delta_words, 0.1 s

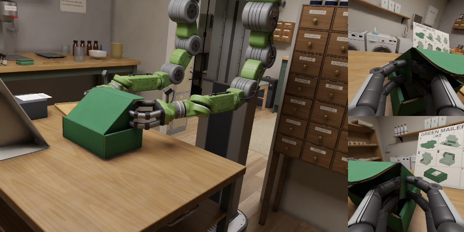R -268 308 1066, -25 9 -96, -96 7 26, 0, tips 18 -9 146, 18 6 143, -18 7 144, -18 -8 146. L -109 303 930, -90 10 -43, -44 -20 87, 0, tips 19 9 145, 18 -6 143, -18 -6 143, -18 8 146. Base. Camera 1277, 3 30 96, 100 -9 0

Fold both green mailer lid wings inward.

R down 1 away 2 tipaway 1 ccw 1 tipleft 2t500519489i500482491m500480490r500525484 L right 4 down 4 tipnear 7 cw 3 tipright 3t500482490i500517492m500521488r500474483 B500500500
